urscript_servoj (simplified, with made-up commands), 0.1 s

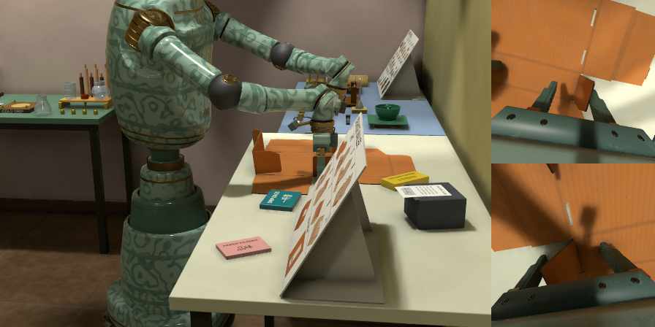R joints 67 24 -73 68 92 -102 65, 559 -181 17, 1 -4 -100, -14 99 -5, 100. L joints 71 9 -67 59 109 -118 94, 530 58 70, -21 -9 -97, -16 99 -6, 60. Torso joints 318. Base. Camera 855 -2000 610, -26 92 -29, 96 27 -2
right: servoj([1.1712, 0.4124, -1.2696, 1.1873, 1.6054, -1.7770, 1.1423])
right: rq_move(24)
left: servoj([1.2308, 0.1532, -1.1683, 1.0381, 1.9108, -2.0533, 1.6443])
left: rq_move(117)
set_torso([0.318])
set_base([0.000, 0.000, 0.0000])

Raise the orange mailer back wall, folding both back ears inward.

right: servoj([1.1686, 0.3997, -1.2811, 1.1723, 1.5914, -1.7789, 1.1487])
left: servoj([1.2538, 0.0742, -1.1714, 0.8170, 1.9502, -2.1063, 1.5533])
set_base([0.000, 0.000, 0.0001])
